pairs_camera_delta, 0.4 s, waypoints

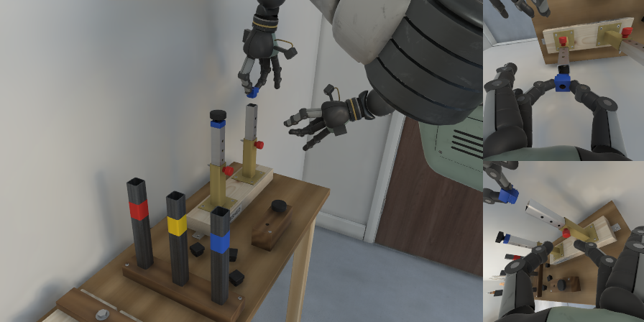R 138 -91 1008, -93 25 27, 35 35 87, 33, tips 0 -26 145, 23 101 130, 0 24 146, -23 102 130. L 30 -192 968, -16 82 56, -64 34 -68, 18, tips 0 17 144, 23 -78 145, 0 -19 146, -23 -78 145. Base. Camera 587, 3 -88 -47

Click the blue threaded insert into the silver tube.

R: position x=+0 y=+0 z=+0 rotation rx=+0.2 ry=-0.1 rz=+0.0 grip=+1 thumb thumb_x=+0 thumb_y=-1 thumb_z=+0 index index_x=+0 index_y=+1 index_z=-1 middle middle_x=+0 middle_y=+1 middle_z=+0 ring ring_x=+0 ring_y=+0 ring_z=+0 | L: position x=+1 y=+6 z=+2 rotation rx=+0.8 ry=-1.3 rz=-1.2 grip=-15 thumb thumb_x=+0 thumb_y=-34 thumb_z=-20 index index_x=+0 index_y=+0 index_z=+0 middle middle_x=+0 middle_y=+51 middle_z=-38 ring ring_x=+0 ring_y=-1 ring_z=+0 | base forward=+0 left=+0 turn_left=+0.0
